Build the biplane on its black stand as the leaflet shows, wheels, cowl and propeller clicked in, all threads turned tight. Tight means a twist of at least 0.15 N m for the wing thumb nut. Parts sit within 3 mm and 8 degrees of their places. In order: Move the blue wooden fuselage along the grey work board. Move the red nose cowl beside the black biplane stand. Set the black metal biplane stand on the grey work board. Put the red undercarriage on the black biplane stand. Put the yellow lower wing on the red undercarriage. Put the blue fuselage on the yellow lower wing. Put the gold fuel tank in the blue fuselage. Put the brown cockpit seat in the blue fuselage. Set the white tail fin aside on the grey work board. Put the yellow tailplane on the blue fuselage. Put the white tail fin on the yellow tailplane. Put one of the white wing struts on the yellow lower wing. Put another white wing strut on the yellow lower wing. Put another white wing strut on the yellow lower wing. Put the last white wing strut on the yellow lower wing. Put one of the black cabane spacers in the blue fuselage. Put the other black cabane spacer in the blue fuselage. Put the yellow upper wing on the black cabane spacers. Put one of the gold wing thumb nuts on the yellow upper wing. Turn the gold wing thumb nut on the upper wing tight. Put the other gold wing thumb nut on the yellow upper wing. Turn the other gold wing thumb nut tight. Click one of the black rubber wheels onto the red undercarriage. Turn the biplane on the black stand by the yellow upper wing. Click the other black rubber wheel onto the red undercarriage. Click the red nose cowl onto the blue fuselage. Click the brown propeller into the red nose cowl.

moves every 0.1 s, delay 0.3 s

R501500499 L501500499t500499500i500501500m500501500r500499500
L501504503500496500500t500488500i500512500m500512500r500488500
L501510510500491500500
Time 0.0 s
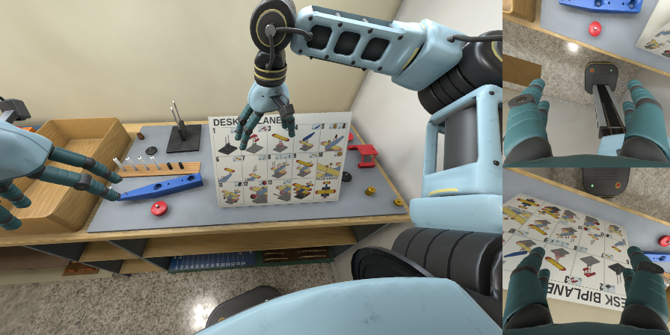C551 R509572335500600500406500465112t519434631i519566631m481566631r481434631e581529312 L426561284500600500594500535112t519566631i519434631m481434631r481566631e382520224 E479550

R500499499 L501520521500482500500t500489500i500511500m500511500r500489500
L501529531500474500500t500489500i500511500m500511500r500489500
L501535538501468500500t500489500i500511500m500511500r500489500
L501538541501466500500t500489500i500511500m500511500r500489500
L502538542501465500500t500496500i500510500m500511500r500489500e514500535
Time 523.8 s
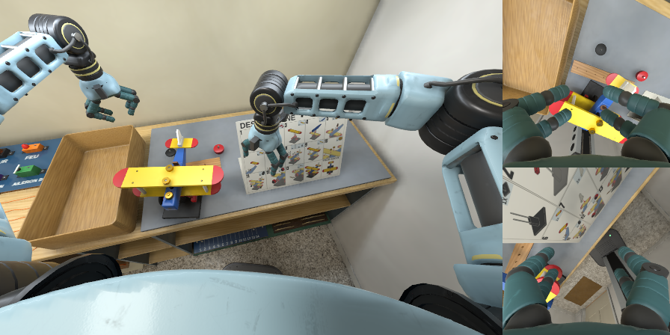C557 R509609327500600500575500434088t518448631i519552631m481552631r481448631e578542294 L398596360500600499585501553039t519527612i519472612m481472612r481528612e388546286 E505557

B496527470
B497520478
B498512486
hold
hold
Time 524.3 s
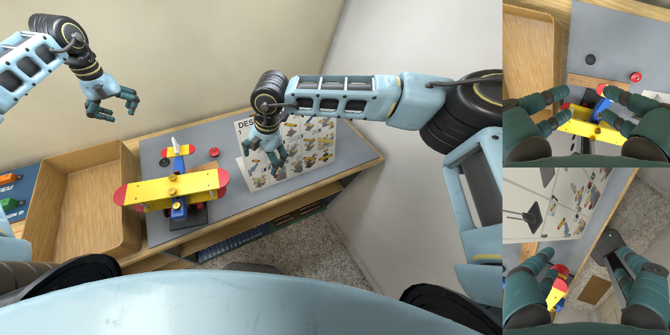C557 R510609327500600500575500434088t518448631i519552631m481552631r481448631e579542295 L398596360500600499585501553039t519527612i519472612m481472612r481528612e389546285 E505557

hold
hold
hold
hold
hold
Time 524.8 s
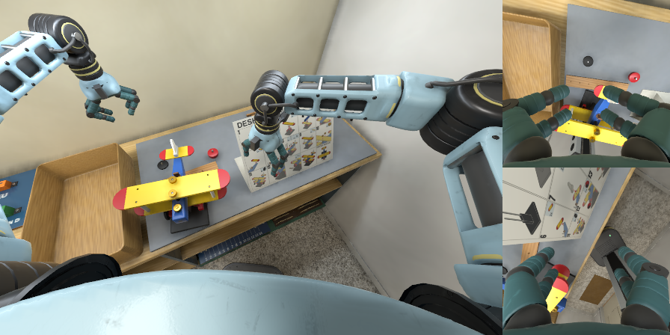C557 R509609327500600500575500434088t518448631i519552631m481552631r481448631e578541295 L398596360499600500585501553039t519527612i519472612m481472612r481528612e388546284 E505557

hold
hold
hold
hold
hold
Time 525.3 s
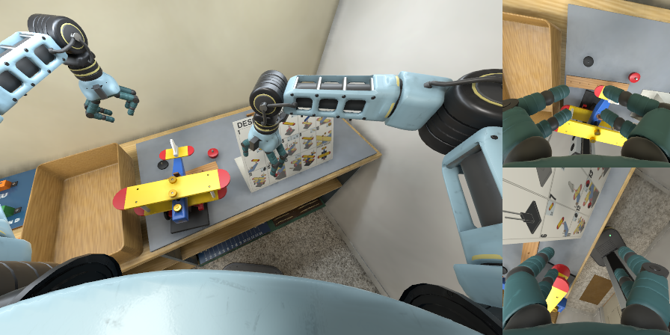C557 R509609327500600500575500434088t518448631i519552631m481552631r481448631e579541295 L398596360500600500585501553039t519527612i519472612m481472612r481528612e388546284 E505557

hold
R501504499e499505500 L501503498e501505503
R502512499e499513500 L502511498e502512502
R502521499e499522500 L502520498e502522502
R501528499e499529500 L501527499e502528502
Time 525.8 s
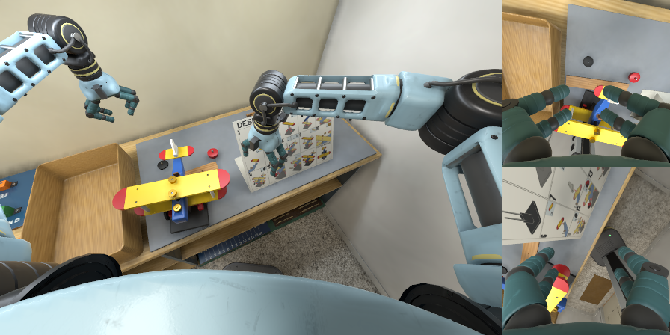C557 R509609327500600500575500434088t518448631i519552631m481552631r481448631e578541295 L398596360500600500585501553039t519527612i519472612m481472612r481528612e388546284 E505557

R500532499e499532501 L501533499e502531502
R500531499e499530501 L501531499e502529502
R501526498e499526501 L501526499e502524501
R501522498e499522500 L501521498e502521502
R502522498e499523500 L501521498e502523502
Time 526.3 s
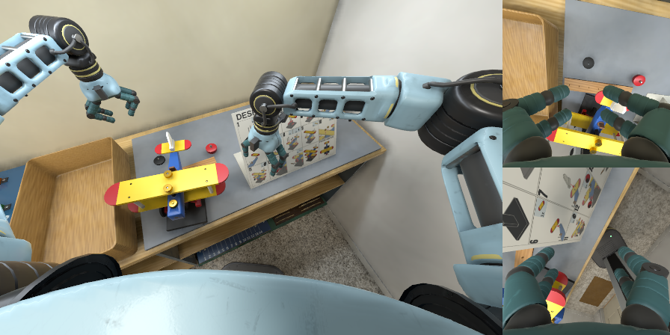C557 R509610327500600500575500434088t518448631i519552631m481552631r481448631e578542295 L398597360500600499585501553039t519527612i519472612m481472612r481528612e388547284 E505557

R501520499e499524500 L501520498e502525502
R501515499e499520500 L501514499e502521502
hold
hold
hold
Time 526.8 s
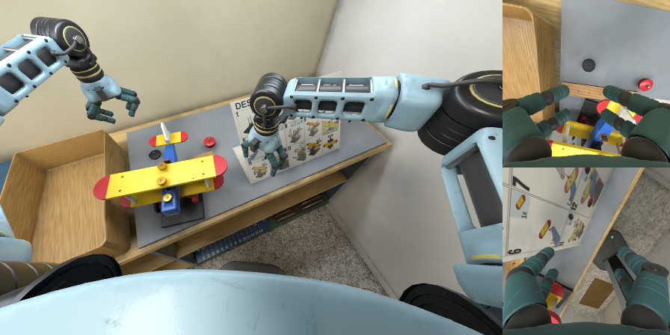C557 R509609327500600500575500434088t518448631i519552631m481552631r481448631e578542295 L398596360500600500585501553039t519527612i519472612m481472612r481528612e388546284 E505557

hold
L501500498
hold
L502504500
L503513502500501500500
L504528503
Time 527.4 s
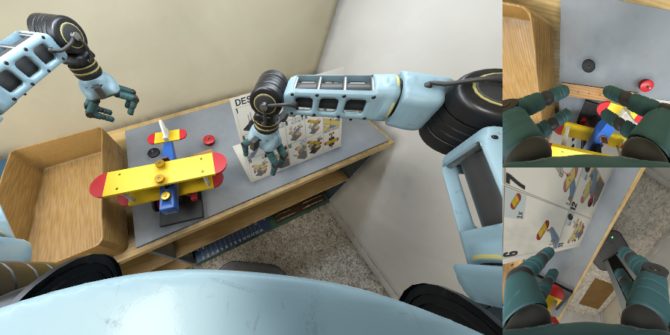C557 R509609327500600500575500434088t518448631i519552631m481552631r481448631e578541295 L398596360500600500585501553039t519527612i519472612m481472612r481528612e388546284 E505557

L504546502
L503559501
L502565500501500500500
L501564499
L501558499
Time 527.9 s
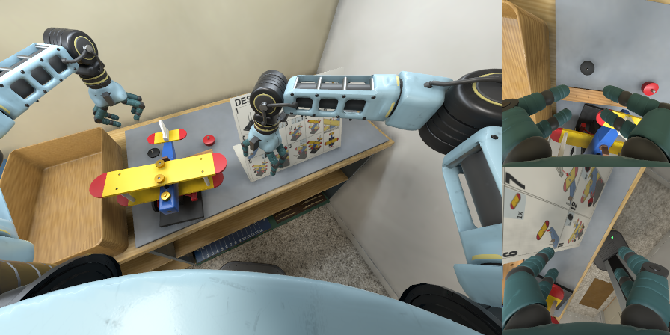C557 R509609327500600500575500434088t518448631i519552631m481552631r481448631e578541295 L399607361500600499585501552039t519527612i519472612m481472612r481528612e389551285 E505557

L501547498
L501535499
L501522498
L501511499
hold
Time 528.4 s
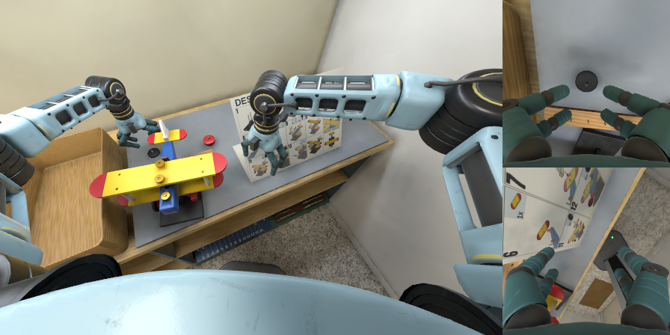C557 R509609327500600500575500434088t518448631i519552631m481552631r481448631e578541295 L399633361500600499585501552039t519527612i519472612m481472612r481528612e392559287 E505557

hold
hold
L501506497
L502513497
L502521497
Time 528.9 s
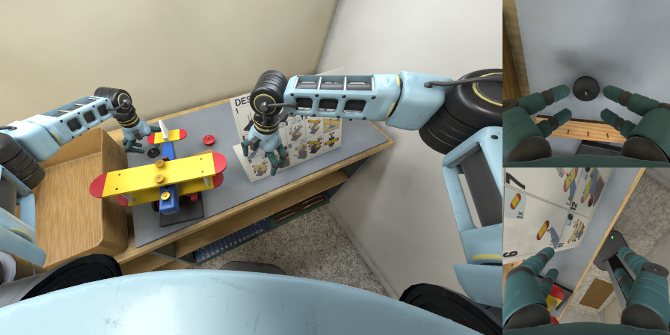C557 R509609327500600500575500434088t518448631i519552631m481552631r481448631e578541295 L399637361500600500585500552039t519527612i519472612m481472612r481528612e393561288 E505557

L502524498
L501522498
L501516498
L501508498
hold
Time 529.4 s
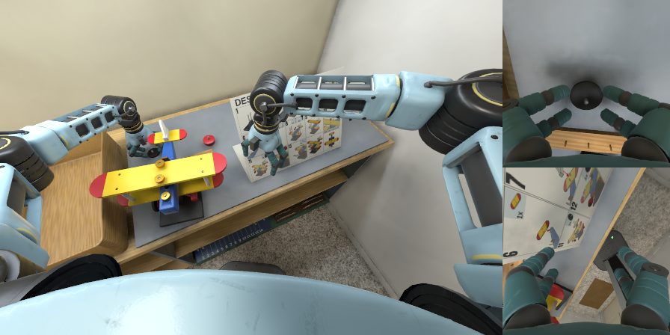C557 R509609327500600500575500434088t518448631i519552631m481552631r481448631e578541295 L399646361500600500585500552039t519527612i519472612m481472612r481528612e395564289 E505557

hold
hold
L501501499500500499500t500496497i500503497m500503497r500497497
Lt500490497i500509497m500509497r500491497
Lt500490498i500510498m500510498r500490498
R501499499 Lt500500499i500503499m500503499r500497499
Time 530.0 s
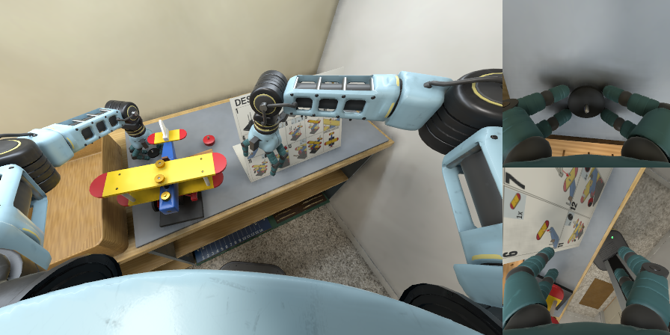C557 R509609327500600500575500434088t518448631i519552631m481552631r481448631e578541296 L399648361500600500585500552038t519527611i519473611m481473611r481527611e396565289 E505557

Lt500496496i500511494m500511494r500490494
Lt500490492i500518488m500519487r500483488
Lt500488492i500519487m500520486r500481486
L501499498
Lt500490494i500517489m500518488
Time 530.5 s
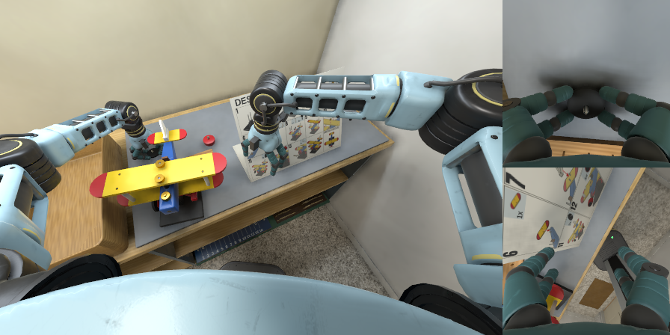C557 R509609327500600500575500434088t518448631i519552631m481552631r481448631e578541295 L399648361500600500585500552028t519522608i519478609m481477609r481523610e396565289 E505557

hold
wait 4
L501488499
L501478499
L501474499
L501477498
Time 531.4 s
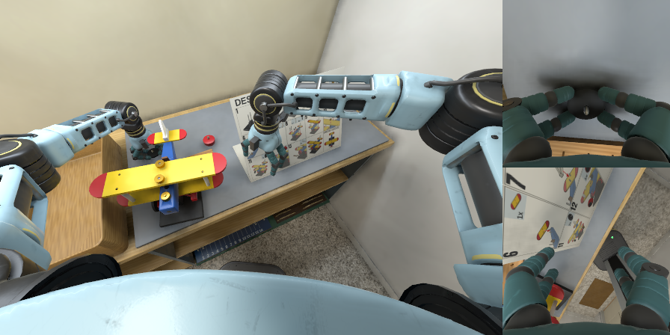C557 R509609327500600500575500434088t518448631i519552631m481552631r481448631e578541295 L399648361501600500585500552026t519521607i519479609m481478609r481522609e395565289 E505557

L501485499
hold
hold
hold
L501499498
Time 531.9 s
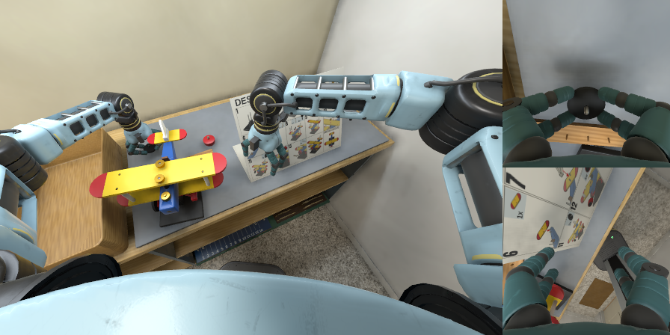C557 R509609327500600500575500434088t518448631i519552631m481552631r481448631e578541295 L399640361501600500585500552026t519521607i519479609m481478609r481522609e393562288 E505557

Lt500491495r500481486
hold
hold
Rt500498500i500502500m500502500r500498500
Rt500493501i500507501m500507501r500494501
Rt500489500i500511500m500511500r500489500
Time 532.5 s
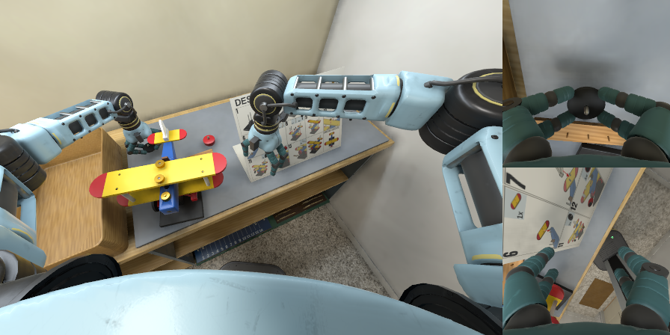C557 R509609327500600500575500434088t518448631i519552631m481552631r481448631e578541295 L399640361501600500585500552026t519521608i519479609m481478609r481522609e393562287 E505557

Rt500489500i500511500m500511500r500489500
Rr500492499
Ri500504500m500504500
hold
hold
R502494500500505503500t500506500i500494500m500494500r500506500 L502485499500501500500
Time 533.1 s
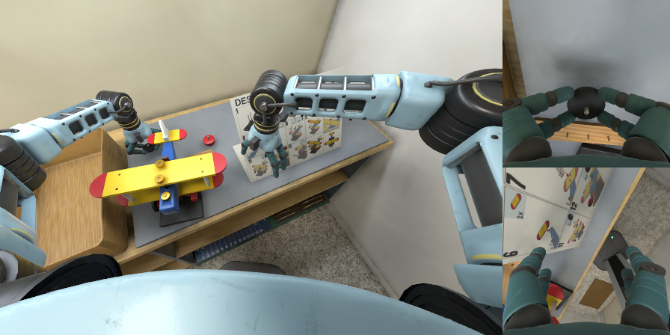C557 R509609327500600500575500434112t518434631i519566631m481566631r481435631e578541295 L399640361501600500585500552026t519521608i519479609m481478609r481522609e393562287 E505557

R503487501500511507500t500512500i500488500m500488500r500512500 L503469499500502499500
R505478503499519512500t500511500m500489500r500512500 L506447498500502497500
R507472504498524516500t500511499i500490499m500489499r500511499 L507432497500502496500e491475495
R508469505497528518500t500511500i500489500m500489500r500511500 L508422497500503495500
R508467505496529519500t500511500i500489500m500489500r500511500 L508419497500503495500
R507467506494528520500t500512500i500488500m500488500r500512500 L508418497500503495500
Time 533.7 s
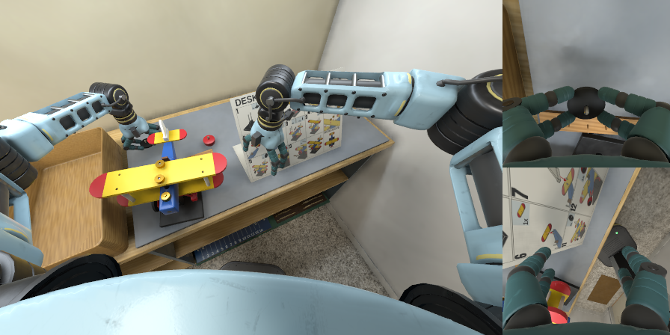C557 R510604328491600500564506423093t518446632i519555631m481555632r481446631e585541293 L401628361503600500586498551026t519521608i519479609m481478609r481522609e390556285 E505557

R507467506492528520500t500511500i500489500m500489500r500512500 L508418498500503495500
R507468505490527520500t500511500i500489500m500489500r500512500 L508418498499503495500t500491496r500481485
R507468505488526520500t500506500i500488500m500488500r500511500 L509419498499503495500
R507468506487525520500t500505500i500494500m500495500r500505500 L511419497500503494500
R507468506485525520500t500504500i500495500m500495500r500505500 L516422496500504493500
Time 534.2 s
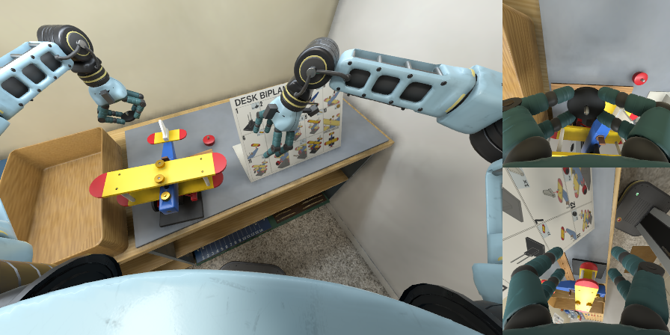C557 R512591331465594503527513404063t518462631i519541631m481540631r481460631e595541288 L403596360509600501588491547026t519521608i519479609m481478609r481522609e388547284 E505557

R507468506484524520500t500504499i500495499m500495499r500506499 L532435494501506490500
R507468505483523520500t500511497i500483496m500483496r500517496 L551452492501508487500
R507468505481522520500t500505499i500493499m500493499r500506499 L567473491502510484500e507495505
R507469505480521520500t500498501i500502501m500502501r500496501 L576488490503510481500
R506473506479519520500 L579497489503510480500
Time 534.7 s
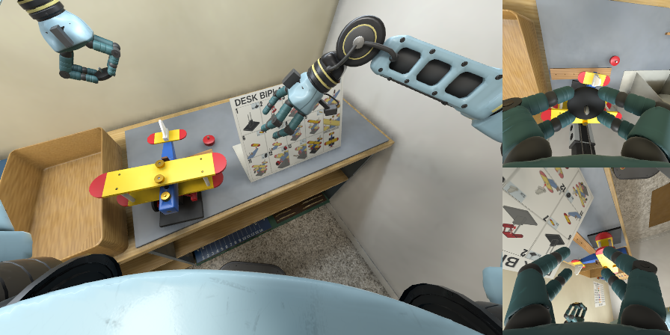C557 R514575334438578504483491402041t518472631i519529631m481529631r481472631e605543280 L412560359521598501589480541026t519521608i519479609m481478609r481522609e394536289 E505557

R506479506478518520500m500506501r500494501 L580500489504510479500
R506488506477517521500 L580501489504510479500
R506496505476515521500 L580501489505510479500
R506502505476514521500 L581501489506509480500
R506505505475512520500 L581501488507509480500
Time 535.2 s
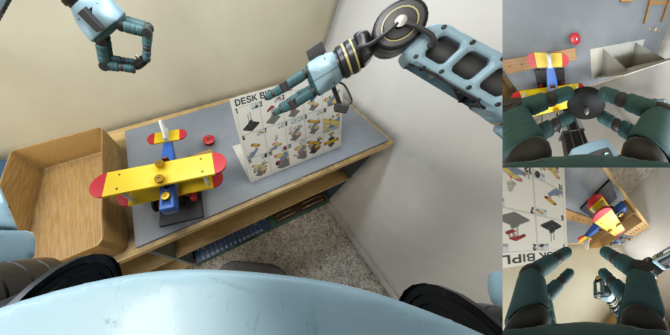C557 R516563337418557505463454420039t518472631i519528631m481528631r481472631e610547276 L445556356546589500586455526026t519521608i519479609m481478609r481522609e395539290 E505557

R506506506474511520500 L580501488507509479500e512514511
R506506506473509520500e502519495 L580501488508508479500
R505507505473508521500e500519497 L580503489508508478500
R505506506473506521500e499518497 L578507489509507478500
R504507505472504521500 L567517491510507477500
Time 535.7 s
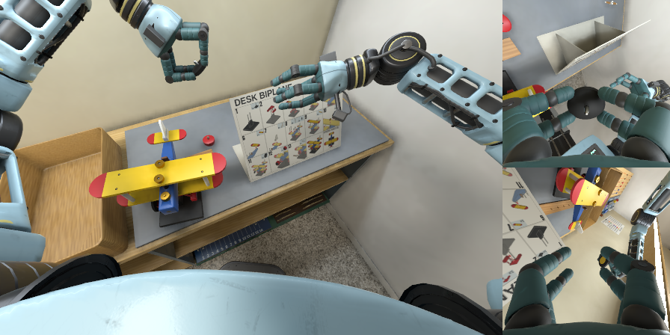C557 R518563340405531506470417452040t518472631i519528631m481529631r481472631e612555272 L480555351570572499571431509026t519521608i519479609m481478609r481522609e399544295 E505557

R504506506472502520500 L554524492510506478500
R503506505472501520500 L536526494509504481500
R503507506472500520500 L522522496507502486500
R503507505472498521500 L511514497504501491500
R504506505473496520500
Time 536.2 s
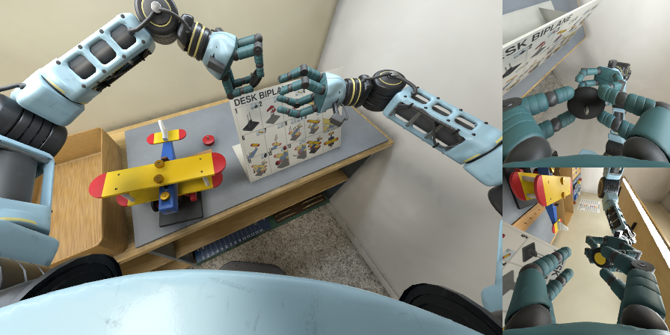C557 R520566343400502506498400494040t518472631i519528631m481529631r481472631e611563272 L510561347588547499547412492026t519521608i519479609m481478609r481522609e405556299 E505557

R504506505476495518500
R503505504479495516500 L500501499
R501504502484495513500
R501502501489496509500
R500500500494498505500
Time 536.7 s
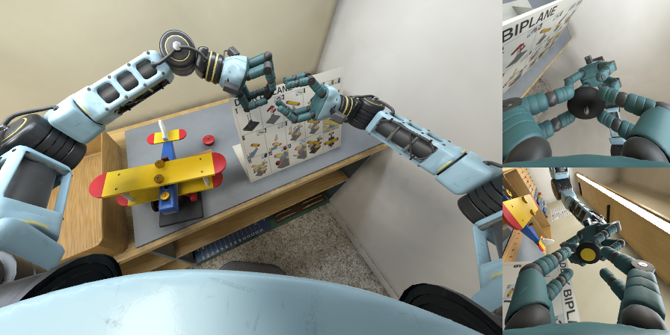C557 R522568346403475506526410534040t518472631i519528631m481529631r481472631e606572273 L514566347593537499537408487026t519521608i519479609m481478609r481522609e406561298 E505557

hold
hold
hold
hold
hold
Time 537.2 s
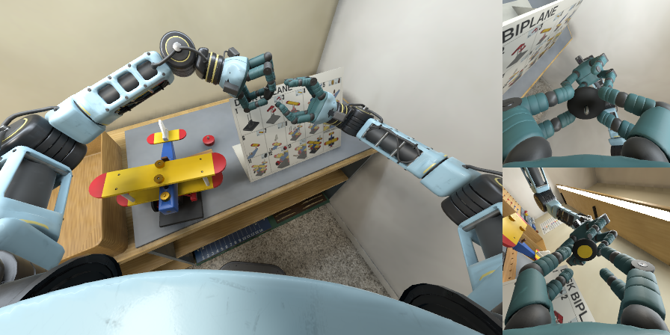C557 R522569347406465506533418547040t518472631i519528631m481529631r481472631e605574274 L514566347593537499537408487026t519521608i519479609m481478609r481522609e406561298 E505557

R498500498 L499500499
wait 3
R500499499
hold
R499499499
R493498498500499502500
R487496497500499503500
R481493497
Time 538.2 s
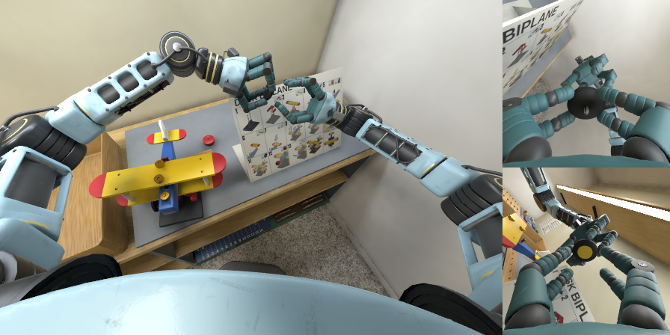C557 R522569347406465506533418547040t518472631i519528631m481529631r481472631e605574274 L514566347593537499537408487026t519521608i519479609m481478609r481522609e406561298 E505557

R479492498500500502500
R481492499
R486494499
R492496499
hold
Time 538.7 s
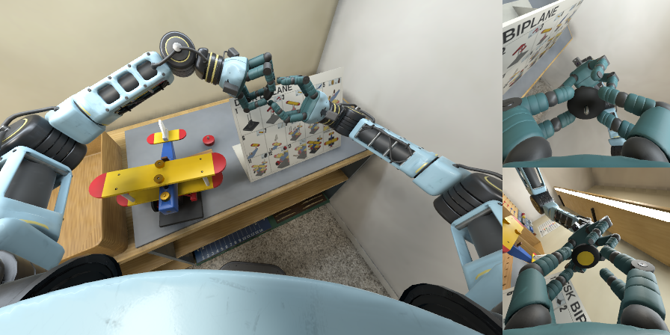C557 R517567346407463505535419547040t518472631i519528631m481529631r481472631e602575275 L514566347593537499537408487026t519521608i519479609m481478609r481522609e406561298 E505557

hold
hold
R500500498t500506500i500493500m500494500r500506500
Rt500512500i500488500m500488500r500512500
R500500498t500504500i500497500m500496500r500504500
Rt500505498i500490497m500490497r500510497
